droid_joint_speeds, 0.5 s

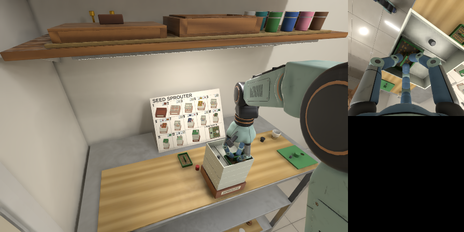R joints 21 10 100 1 65 -22, 398 -160 196, -8 -2 -100, 100 2 -8, 17, tips 0 -16 147, 14 8 146, -14 8 147. Torso joints 235. Base. Head -16 34. Camera 60 186 662, 80 -23 -56, -28 -96 0

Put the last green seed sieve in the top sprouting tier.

[0.00, -0.05, -0.11, 0.00, 0.17, 0.05, 0.87, 0.000, -0.004, 0.000, 0.000, 0.000, 0.000, -0.002, 0.001, 0.000, 0.000, 0.000, 0.000, 0.000, 0.00, 0.00]
